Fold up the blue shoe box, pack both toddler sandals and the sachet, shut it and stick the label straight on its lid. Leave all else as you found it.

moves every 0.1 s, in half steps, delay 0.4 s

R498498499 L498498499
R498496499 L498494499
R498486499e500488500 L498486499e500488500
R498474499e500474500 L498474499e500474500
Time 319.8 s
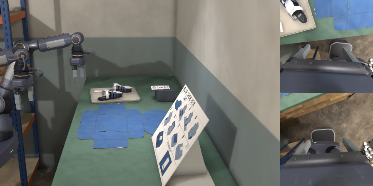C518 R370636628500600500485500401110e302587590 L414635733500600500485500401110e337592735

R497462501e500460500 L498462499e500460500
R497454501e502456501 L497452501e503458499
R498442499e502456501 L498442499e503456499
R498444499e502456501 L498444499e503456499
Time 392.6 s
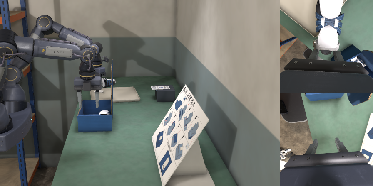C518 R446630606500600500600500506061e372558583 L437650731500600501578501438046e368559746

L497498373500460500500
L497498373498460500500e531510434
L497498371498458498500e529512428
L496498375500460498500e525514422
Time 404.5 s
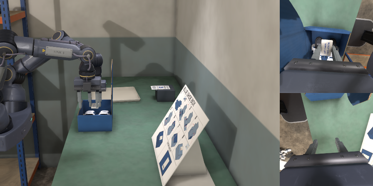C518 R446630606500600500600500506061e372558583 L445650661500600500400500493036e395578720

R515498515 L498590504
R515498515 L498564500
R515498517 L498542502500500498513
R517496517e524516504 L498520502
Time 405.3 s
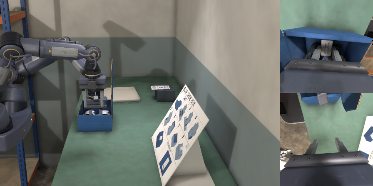C518 R452630611500600500600500506061e378561585 L446673662500600500400500493036e400586719

R517498519 L497380540500500500500
R515498517 L495416578
R517498515 L495448610
R517498517 L495464630
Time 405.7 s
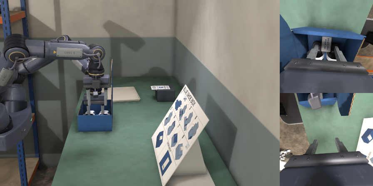C518 R455630614500600500600500506061e382563587 L445659662500600500400500493060e396579722

R515498517 L493466630e456480581
R515498515 L493468632
R515498515 L493468632
R515500515 L493466628
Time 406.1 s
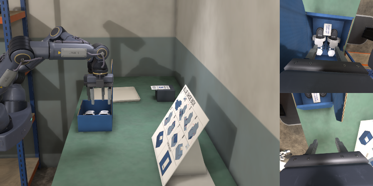C518 R460630618500600500600500506061e386566590 L445643683500600500400500493060e387571735

R517498515 L495466630
R517498515 L510466623
R515498515 L533470608
R515500515 L572476569
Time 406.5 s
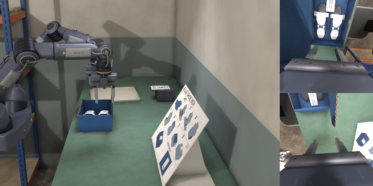C518 R463630621500600500600500506061e390568593 L444637707500600500400500493060e376567749

R515498513500498500500 L599488523
R510498507 L577496495
R502498502 L532500494
hold
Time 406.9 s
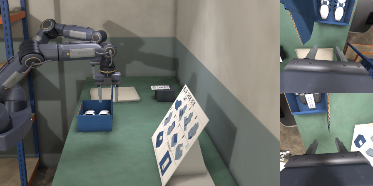C518 R467630624500600500600500506061e393571596 L449630731500600500400500493060e376569754

L496498498
hold
hold
hold
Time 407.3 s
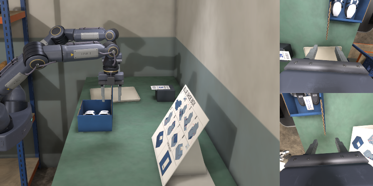C518 R469630625500600500600500507061e395572598 L461629732500600500400500493060e384575749

L498500496
hold
hold
L498498498
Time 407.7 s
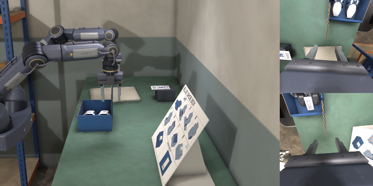C518 R468630625500600500600500507061e395572598 L461629732500600500400500493060e384575749

hold
R497502512500502500470 L501502486500500500470
R495510540500502498500 L505510454500502498500e517512485
R492516562500502498460 L507516432500504498460
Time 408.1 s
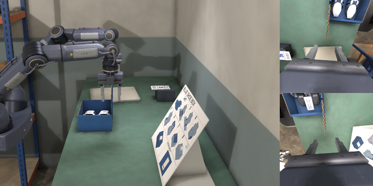C518 R468630625500600500600500507061e395572598 L461630731500600500400500493060e384575749

R492514562500502498460 L504514434500502498460
R493508544500500500460 L501508454500500500460
R497504520500500500462 L499502478500500500460
R498500506 L498500494500500500471
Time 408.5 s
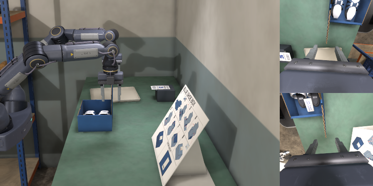C518 R468631631501600500600499506060e395572600 L462631725501600500400501494060e387576746

hold
hold
hold
R494498500500510500500 L494498500500490500500
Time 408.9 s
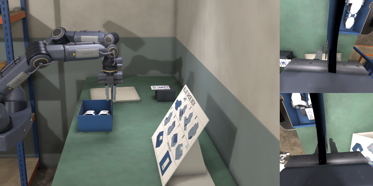C518 R467633638501600500600499505007e396572603 L463633717501600500400501495020e388576743

R482498501500534500500 L482498497500464498500
R470498504500562498500 L470498494500438498500
R459498509500584498500 L463498485498416498500
R455500517502598498500 L457498477498402498500
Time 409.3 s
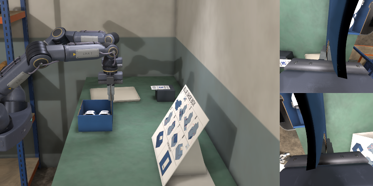C518 R467633638501600500600499505003e396572603 L463633717501600500400501494003e388576743

R454502525502602494500 L458500469496400494500e468464498
R456502531505602492500 L460502463497398492500e466464496
R461504537507600488500 L465504460495398490500
R465508540509600487500 L469506456491400485500
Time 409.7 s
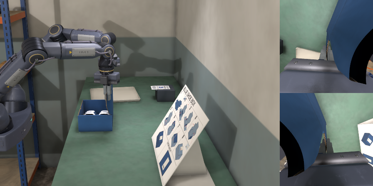C518 R461633639502600500591498459003e390565602 L457633715502600500414502449003e382569744

R469512540513594479500e463472514 L473510456490408477500
R470518534514578469500 L473518462488422467500
R467528518511542457500 L469526478493456455500
R466534506508516448500 L466534492498484448500
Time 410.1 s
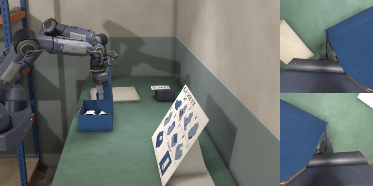C518 R453634646509600500540497408003e382557605 L450634708509600500470503405002e374561742

R468534498501502452500 L468534498503498452500
R474534496501498456500 L474534500505502456500
R480532497499498462500 L480530501505502462500
R484528497498500468500e478488559 L484526501504502468500
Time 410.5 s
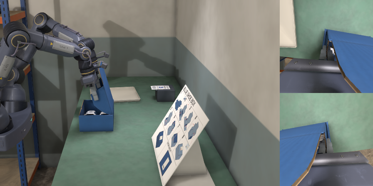C518 R447639651535594502496503400003e369550606 L444639702535594502515497401002e361553740

R488524497500500472500 L488524501504502472500
R488524495498500474500 L488524501504502474500
R490528495498498472500 L488528503506500472500
R494526498498498470516 L492526501504502470516e547520491
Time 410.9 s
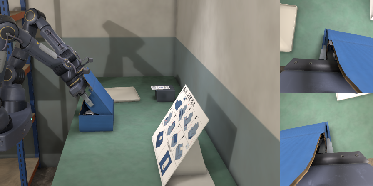C518 R442646651561579503499505400003e362546613 L439646702561579504512495401003e356549736

R496518500501500480500 L496518500501500480500e537516492
L498506498501500492500
hold
R500498500500500500500
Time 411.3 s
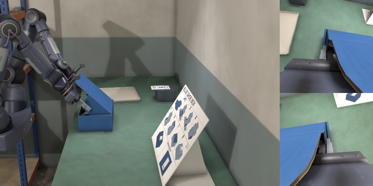C518 R440651650576565504502504400003e366548619 L437651702576565505509496400003e362551734

R500498500
R496496500 L496494500
R480480499500500504500 L480480499500500504500
R462460497499500508500 L462460497499500508500
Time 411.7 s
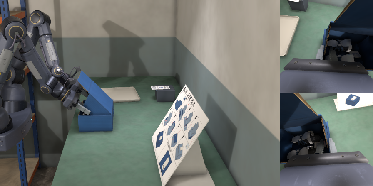C518 R440653650580560504502504400019e368549620 L437653702580560504508496400019e364552733

R448436496499500512500 L448438498499500512500
R446428494497500516500 L444430500499498518500
R463450487495496520500 L459450515500500526500
R483478479493490520500 L478474533500502534500
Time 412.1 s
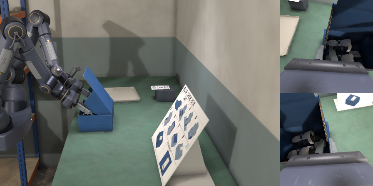C518 R438651650579562504502504400019e362546617 L435650702579561504509496400019e357549734

R500496472491486519500 L493494548499504538500
R500496470489486519500 L493494548499504538500
R498492466487484521500 L489492541491502540500
R497492462484480525500e499508460 L490490535479500543500e504510528
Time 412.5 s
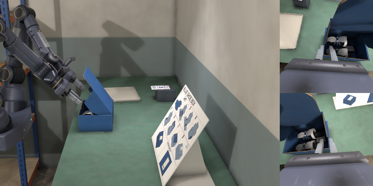C518 R429639648571570504504502400019e348543606 L425639704569572505509498400019e339545739

R497492460484478527500e503508460 L492486528469498544540
R499488458482470529500 L495482520455494547540
R501480458478460531540 L500476504441490546540
R502472464476450526540 L504472496433486544540
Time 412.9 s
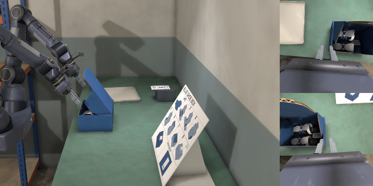C518 R429638642560580505515495401019e347543598 L424638713547588500509495400019e337546744

R504468472475444520540 L507470490431482541500
R505464480475440514540 L509466487429480541500
R507460486477436512540 L511464487427480539500
R509456493479436509540 L513464489429480539500
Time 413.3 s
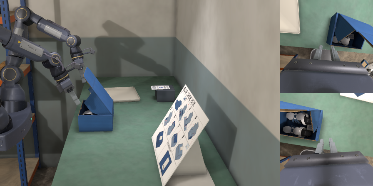C518 R430635633541591504539487409019e347545593 L424634717518594469520466408042e344549749

R510456497480436507540 L515464491429480539500
R510458499480436505540 L515462491429480539500e543554549
R512458497482434505500 L517460493429478541500
R510456497482436505500 L517460493429478541500
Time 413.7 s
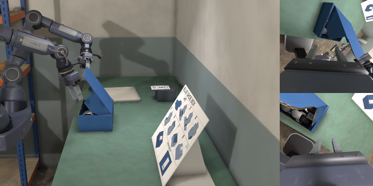C518 R431628629529596504575480437052e349545593 L427627715501570428545436438060e355557756

R510456495482438505500 L518460495431480539500
R506472498488458503500 L512474497452486527500
R502490498494482502500 L502490498
hold
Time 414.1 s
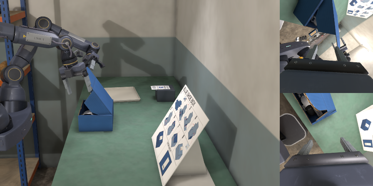C518 R434619629524597503595477480100e351546593 L430619714500527404570431481060e362567765

R496498498500500500500
hold
R498498500 L498498494500500500470
L502496472500500502500
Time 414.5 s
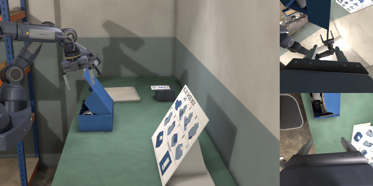C518 R435614629521598501598479506100e353546594 L433614714506500400581441505060e364571769

L506496446500500502460
L505496432500500502500
L502498438500500502460
L501498452502500500465
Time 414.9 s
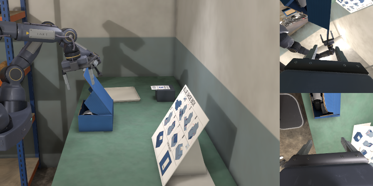C518 R435614629521598501598479505100e353546594 L433614712506500400581441505060e364571768

L500500468500498500468
L499498484
L498498496500500500500
L498498500
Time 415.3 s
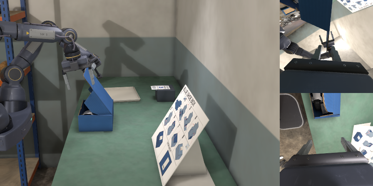C518 R435614629521598501598479505100e353546594 L434614700506500400582442505020e366570765

hold
hold
hold
hold
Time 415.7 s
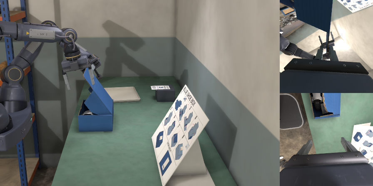C518 R435614629521598501598479505100e353546594 L434614698506500400582442505015e366570765

L496500500500500496500
L486508499502500472500
L474518498504500444500
L466530498506498412500
L462540497505500390500
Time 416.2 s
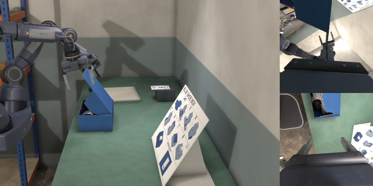C518 R435614629521598501598479505100e353546594 L434614698506500400581442505002e366570765

L460546497506500378500
L464550498506500376500
L472558498509500374500
L482564499508502376500
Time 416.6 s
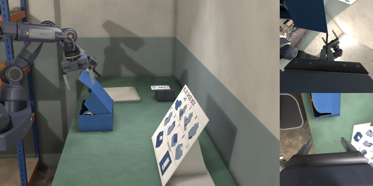C518 R435614629521598501598479505100e353546594 L429619697507500400548412503002e364571769

L494564500508502376500
L504556500508500388520
L504536500505498424500
L500514500502500466500
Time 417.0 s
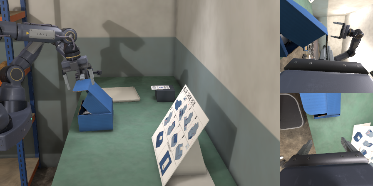C518 R435614629521598501598479505100e353546594 L423630697506500400464407498002e364580776

L498500498501500492500
L500496502500500504500
L502476532498500532500
R500498504 L505454569498498562500
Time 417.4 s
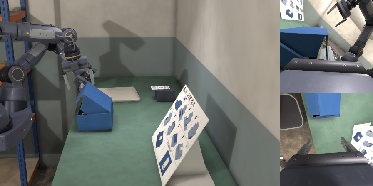C518 R435614629521598501598479505100e353546594 L423640697506500400415448495016e365589781

R501492540 L527468576511492567500
R506484583 L550502560529486552478
R511482607 L571524543539484545500
R513482611 L580532535541484543500
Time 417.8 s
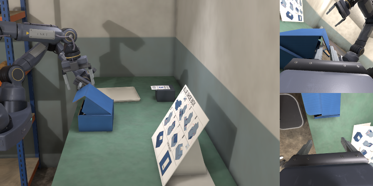C518 R435614629521598501598479505100e353546594 L424637702506500400423436495022e363585780

R510480613 L591536520541484541500
R511480611 L598540509539484539500
R511480609 L600540501539484539500
R511480611 L602542499539484539500
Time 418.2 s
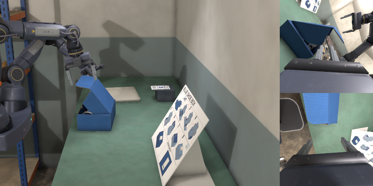C518 R437611646521598501598479505100e362547602 L435638714512523403454415474020e366578773

R511482607 L598540497538484537500
R509482603 L594538496536484535500
R505488571 L564526496526488524500
R500494528
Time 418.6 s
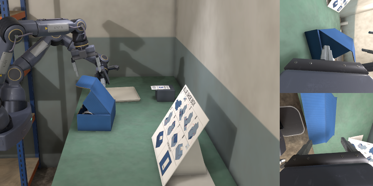C518 R440607669521598501598479505100e372550617 L455646716510553416483417446000e381581761

hold
L496498498500500500500
R498500498500498500500
hold
